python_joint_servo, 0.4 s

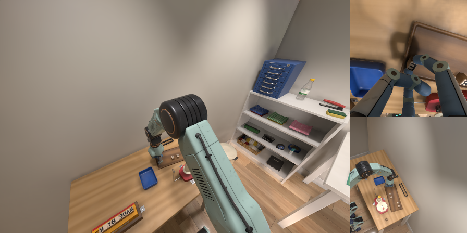R joints 0 35 97 0 40 116, 500 -3 32, -1 0 -100, -44 -90 1, 28, tips 0 29 102, 17 8 149, -16 9 149. Torso joints 241. Base. Camera 48 161 707, 68 -46 -57, -56 -83 0
arm.servo_j([0.005, 0.605, 1.689, -0.003, 0.694, 2.028])
arm.gripper.move(0.028)
arm.move_thumb(0.000, 0.029, 0.102)
arm.move_index(0.017, 0.008, 0.149)
arm.move_middle(-0.016, 0.009, 0.149)
torso.move(0.241)
base.move(0.000, 0.000, 0.000)

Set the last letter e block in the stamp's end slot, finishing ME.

arm.servo_j([-0.001, 0.563, 1.691, -0.004, 0.733, 2.034])
arm.gripper.move(0.013)
arm.move_index(0.013, 0.008, 0.147)
arm.move_middle(-0.012, 0.008, 0.148)
